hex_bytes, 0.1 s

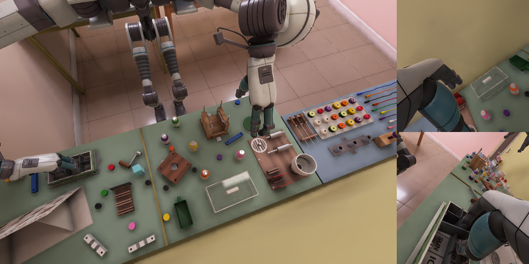R -534 726 168, 11 99 -3, 95 -10 29, 20, tips 21 41 153, 29 81 154, 6 82 155. L 153 467 285, 0 100 0, -27 0 96, 119, tips 22 14 152, 30 -130 154, 6 -130 154. Base. Camera 767, 0 91 42, 100 0 0

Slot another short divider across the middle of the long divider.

80781B7C082377D7D2D978008008008187D88078017F3803800800800800800800000800800800800800800800800800800800800
